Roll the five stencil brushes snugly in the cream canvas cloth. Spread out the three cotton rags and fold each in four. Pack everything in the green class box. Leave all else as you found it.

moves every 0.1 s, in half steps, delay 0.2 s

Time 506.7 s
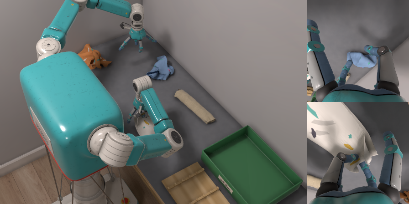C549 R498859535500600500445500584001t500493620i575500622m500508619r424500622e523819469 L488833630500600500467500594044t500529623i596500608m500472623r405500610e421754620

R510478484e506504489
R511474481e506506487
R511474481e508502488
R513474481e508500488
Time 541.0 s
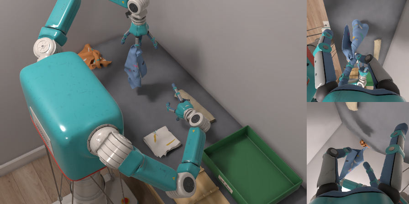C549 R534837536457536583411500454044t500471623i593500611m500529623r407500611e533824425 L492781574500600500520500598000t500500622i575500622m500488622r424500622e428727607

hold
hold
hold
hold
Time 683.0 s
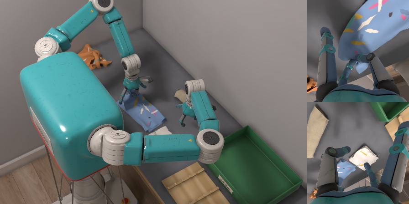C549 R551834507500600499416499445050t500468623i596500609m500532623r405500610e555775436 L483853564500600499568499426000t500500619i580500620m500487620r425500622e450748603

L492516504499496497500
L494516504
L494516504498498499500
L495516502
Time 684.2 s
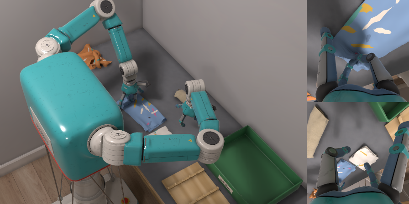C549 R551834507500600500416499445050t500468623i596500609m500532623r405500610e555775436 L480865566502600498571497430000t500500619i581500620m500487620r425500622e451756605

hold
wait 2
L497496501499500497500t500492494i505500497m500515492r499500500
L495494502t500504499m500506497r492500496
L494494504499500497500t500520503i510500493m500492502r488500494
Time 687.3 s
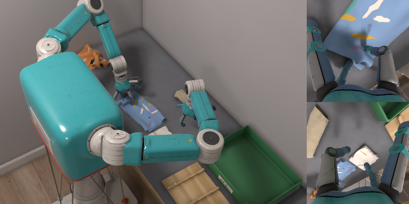C549 R550834507500600500416500445050t500468623i596500609m500532623r405500610e555775436 L475866568516597482564476427041t500528623i596500609m500473622r404500608e436760615

L508504488m500498502
L508504488m500498503
L506504487e513506494
L506504487m500498503
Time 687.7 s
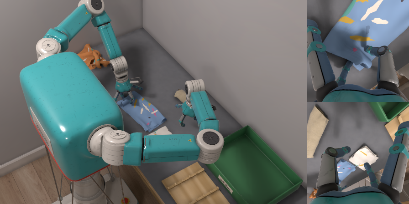C549 R550834507500600500416500445050t500468623i596500609m500532623r405500610e555775436 L476866567516597482564476427041t500528623i596500609m500473622r404500608e438760614

L508506488
L508506488
L508506488
L508506488
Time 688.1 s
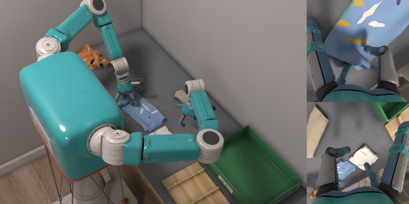C549 R550834507500600500416500445050t500468623i596500609m500532623r405500610e555775436 L477866565516597482564477427043t500528623i596500609m500472623r404500608e440760613

L508506490
L505506491
hold
hold
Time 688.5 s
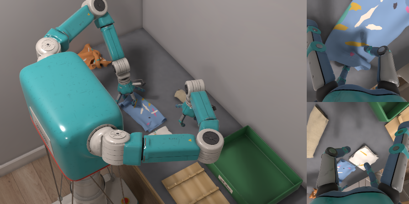C549 R550834507500600500416500445050t500468623i596500609m500532623r405500610e554775436 L479866564515597483564477427043t500528623i596500609m500472623r404500608e441760612

Lm500500502
hold
L502508494501502503500
L502510494506502506500
L502510494508500507500
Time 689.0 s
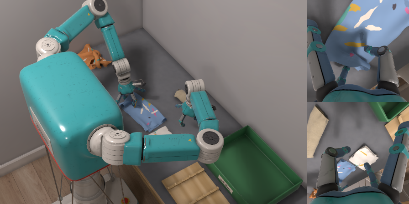C549 R550834507500600499416500445050t500468623i596500609m500532623r405500610e554775436 L479866564514598483564478427042t500528623i596500609m500472623r404500608e442760611

L502510494508500507500
L503510492508500507500
L503512492507500509500
L502512494507500509500
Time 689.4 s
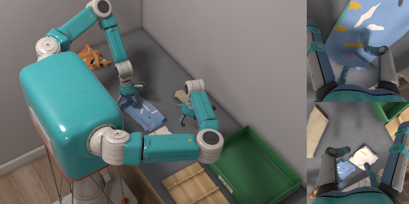C549 R550834507500600500416500445050t500468623i596500609m500532623r405500610e554775436 L479867564509599490565487425042t500528623i596500609m500472623r404500608e446760609

L500512494508500507500
hold
Lm500500501
hold
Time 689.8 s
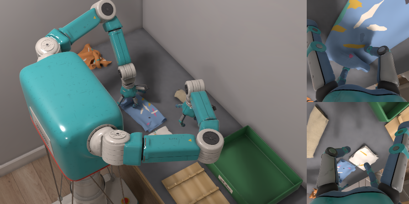C549 R550834507500600500416500445050t500468623i596500609m500532623r405500610e555775436 L479867563503600498566497425043t500528623i596500609m500472623r404500608e452759604

hold
L499508496t500496500m500500501
hold
Lt500496500m500500501
L499508496498500499500t500496500m500500501
Lt500496500
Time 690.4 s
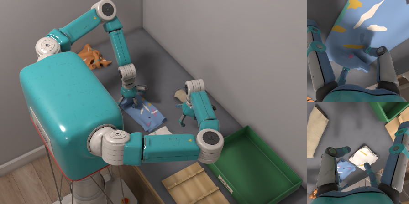C549 R550834507500600500416500445050t500468623i596500609m500532623r405500610e555775436 L479867563503600498566497425039t500524623i596500609m500472623r404500608e452759604

Lt500496500m500499500
Lt500496500
Lt500496500m500499501
L499506497t500496500m500498501
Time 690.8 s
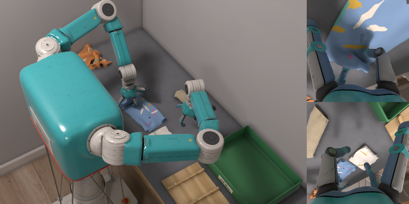C549 R550834507500600500416500445050t500468623i596500609m500532623r405500610e555775436 L480868563502600498566497425035t500520623i596500609m500471622r404500608e452759604

Lt500495500m500498501
Lt500495500
Lt500495500m500498502
Lt500495500m500498502
Lt500494499m500498501
Lt500494499
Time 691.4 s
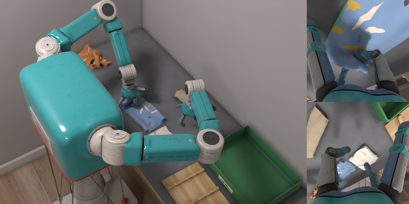C549 R550834507500600500416500445050t500468623i596500609m500532623r405500610e555775436 L480867563503600498566496425031t500513624i596500609m500469622r404500608e452760604

Lt500494499
Lt500495500
Lt500496500
Lt500498499m500502501
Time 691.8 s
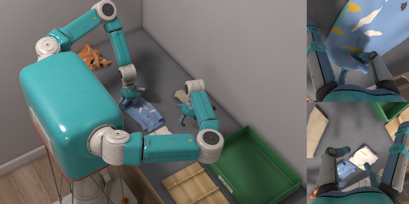C549 R551834507500600500416500445050t500468623i596500609m500532623r405500610e555775436 L480867563503600498566496425025t500507623i596500609m500469622r404500608e452760604

Lt500492495i497500503m500512498r503500503
Lt500487490i495500504m500521493r505500504
Lt500486490i495500504m500523492r505500504
Lt500491494i495500504r505500504
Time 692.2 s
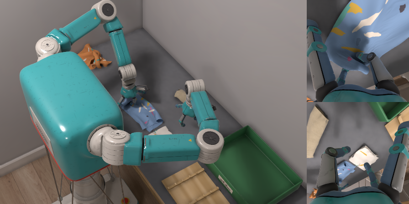C549 R550834507500600499416499445050t500468623i596500609m500532623r405500610e555775436 L479868563503600498566497425009t500499619i594500611m500476620r406500610e452760604

Lt500493497i495500504m500511496r505500504
Li495500504m500512496r505500504
L501498498t500492496i494500504m500513495r506500504
Lt500491495m500514494r506500504
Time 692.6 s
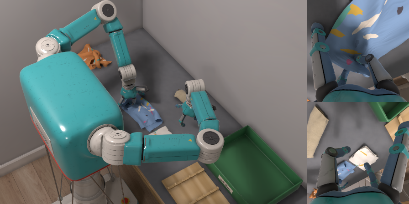C549 R550834507500600500416499445050t500468623i596500609m500532623r405500610e555775436 L480868563503600497566496425000t500495617i589500615m500482619r411500614e452760604

L501500498m500515494r505500503
Lt500491494i497500502r505500503
Lt500491494i496500502m500516493
L501502498r503500502
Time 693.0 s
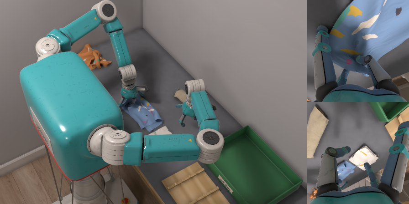C549 R551834507500600500416500445050t500468623i596500609m500532623r405500610e555775436 L480868563503600497566496425000t500494618i584500618m500481620r417500619e452760604

Lt500491494m500517492r502500501
L501502498i497500501
hold
L501502498t500491494i497500501
Li497500501r501500500
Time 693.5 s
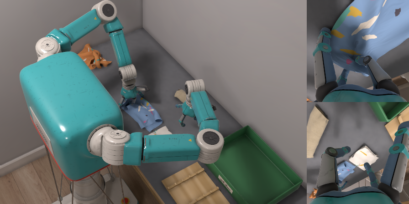C549 R550834507500600500416500445050t500468623i596500609m500532623r405500610e555775436 L480868562503600497566496425000t500493619i578500621m500480620r421500621e452760604

L501502496t500491493i498500501
Lt500491493m500518491r502500500
Lr502500501
Lr502500501
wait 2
L501502496
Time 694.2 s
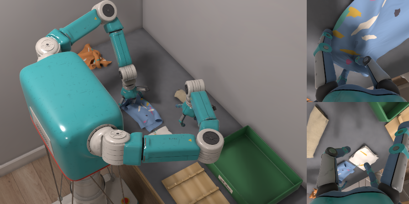C549 R550834507500600500416500445050t500468623i596500609m500532623r405500610e555775436 L480868562502600498566497425000t500493619i575500622m500480620r424500622e453760604

Le506500494
hold
hold
hold
hold
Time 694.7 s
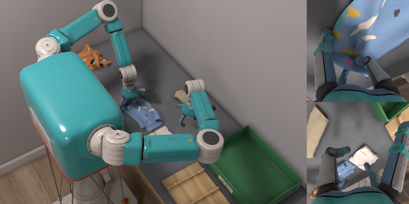C549 R550834507500600499416499445050t500468623i596500609m500532623r405500610e555775436 L480868562503600498566497425000t500493619i575500622m500480620r424500622e453759603

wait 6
L501496498
L501490498
L501484498500500500500
L499480497501500503500
L501478496503500503500
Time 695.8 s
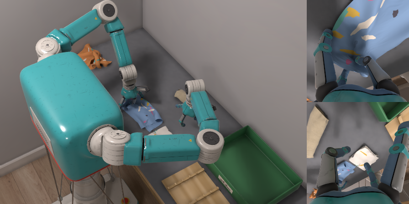C549 R551834507500600499416499445050t500468623i596500609m500532623r405500610e555775436 L480867562503600497566496425000t500493619i575500622m500480620r424500622e453759603

L502478494505500504500
L502480494505500504500
L504482495505500504500
L504482495506500506500
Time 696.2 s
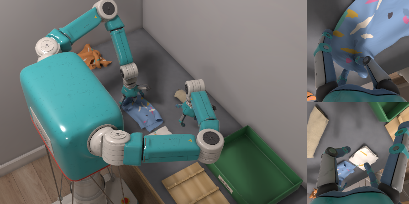C549 R551834507500600499416499445050t500468623i596500609m500532623r405500610e555775436 L481863561500600499566499425000t500493619i575500622m500480620r424500622e454756602

L505482493506500506500
L508482490507500505500
L510484491509500505500
L510484491508500507500
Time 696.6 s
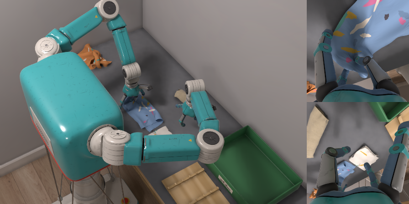C549 R551834507500600499416499445050t500468623i596500609m500532623r405500610e555775436 L482860560496600503566505425000t500493619i575500622m500480621r424500622e456753599

L510486491506500506500
L508486488506500506500
L508486488508500507500
L508486488508500507500
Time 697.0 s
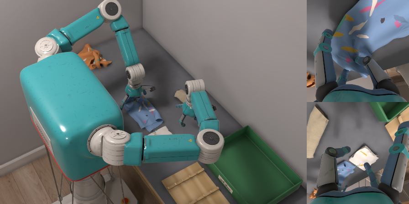C549 R551834507500600499416499445050t500468623i596500609m500532623r405500610e555775436 L484857559492599509565512425000t500493619i575500622m500480621r424500622e459752595

L510488491507500505500
hold
L501496498
hold
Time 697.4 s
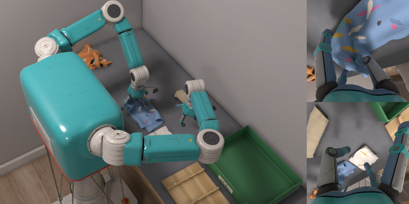C549 R551834507500600499416499445050t500468623i596500609m500532623r405500610e555775436 L486855557487598514564519426000t500493619i575500622m500480621r424500622e463751590

hold
R490500505500506500500t500505500m500495500 L496498501
R481504512500512500500 L495500502498500499500
R472508520500518500500t500505500m500495500 L494502504497500497500
R467510522500522500500t500505500m500495500 L492504504495500496500
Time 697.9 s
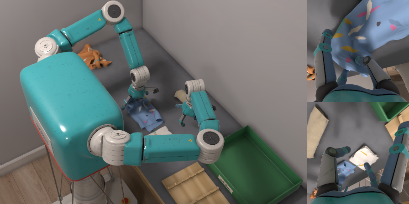C549 R550834507500600500415499447048t500469623i596500609m500531623r405500610e554775436 L486855557487598515564519426000t500493619i575500622m500480621r424500622e463751590

R464510526500524500500t500505500m500495500 L492506506495500496500
R464512526500524500500t500505500m500495500 L491506507495500496500
R464514526500522500500t500505500m500495500 L490506509494500494500
R462514525500522500500t500505500m500495500 L489508509494500494500e489500513
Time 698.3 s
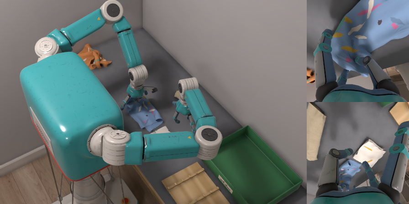C549 R544837512500600500408499460035t500476623i596500609m500525623r405500610e554777442 L485856558489599512565516425000t500493619i575500622m500480621r424500622e461752592

R462514525500520500500t500505500m500495500 L489510509494500494500
R462514525500520500500t500505500m500494500 L489508507494500494500
R462516523500520500500t500505500m500494500 L489510507494500494500
R462516523502518501500t500505500m500494500 L491512507494500494500
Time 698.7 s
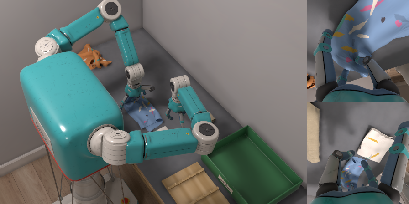C549 R536840518500600500403500476023t500482623i596500609m500519623r405500610e552780449 L483858560494600507565509425000t500493619i575500622m500480621r424500622e458752596

R464516524502518501500t500505500m500494500 L492512506494500494500
R464516526500518500500t500505500m500494500 L492514504493500495500
R464518524500518500500t500505500m500494500 L494514504493500495500
R465522522500518500500t500505500m500494500 L494514504496500494500
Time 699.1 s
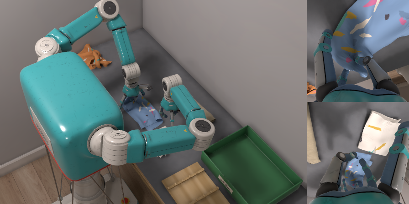C549 R528845524500600500401500490011t500489623i596500609m500513624r405500610e549784455 L481861561498600502566503425000t500493619i575500622m500480620r424500622e455754600

R465524522500516500500t500505499m500493499 L495512502497500497500
R465524522500516500500t500505498i499500501m500492496r499500499 L495510502497500497500
R468524521500516500500t500510494i497500502m500484490r501500501 L497510501
R468526521500516500500t500511493i495500504m500484489r505500504 L498508499
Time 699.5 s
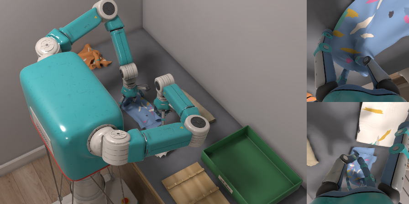C549 R521850529500600500400500503000t500494623i596500609m500506624r405500610e545788462 L481865562501600498566498425000t500493619i575500622m500480620r424500622e453757602

R470526519500516500500t500504498i495500504m500495497r507500506 L498506499
R473522516500514500500i495500504r505500504 L498504499
R479516512500510500500t500503498i495500504 L500504500
R487510508500506500500t500503498i495500503m500495497r500500499
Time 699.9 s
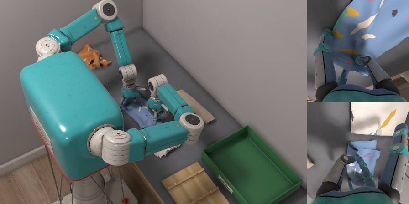C549 R514856534500600500401500515000t500496623i592500612m500504623r409500613e541792468 L480867562502600497566496425000t500493619i575500622m500480620r424500622e453759603

R492504504502504501500i497500502r499500499
Rr499500499
R498498499500500500500t500503498r502500501
hold
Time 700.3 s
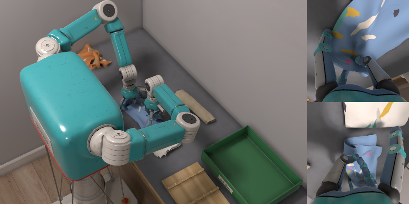C549 R511859536500600500402500520000t500495623i586500616m500505623r412500615e539795470 L480868562502600497566496425000t500493619i575500622m500480620r424500622e453759603

L498500499498500499500
Rm500496497 L498498499497500497500t500501499i506500497m500513495r495500497
L501498498497500497500t500520504i512500494m500502500r487500493
R500496500t500502499m500496498 L501498498495500496500t500531504i516500491m500493502r485500491
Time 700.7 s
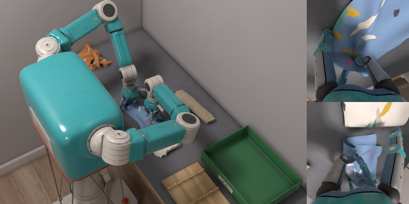C549 R511859536500600500402500520000t500495623i586500616m500505623r414500616e538795470 L480868562502600497566496425000t500493619i575500622m500480620r424500622e453759603

L501496496492500493500t500528503i513500491m500489503
L499494497491500490500t500523501i508500494m500487504r490500492
L498496499491500490500t500510500i507500494m500488503
L501496498490500492500t500503500i504500496m500489503
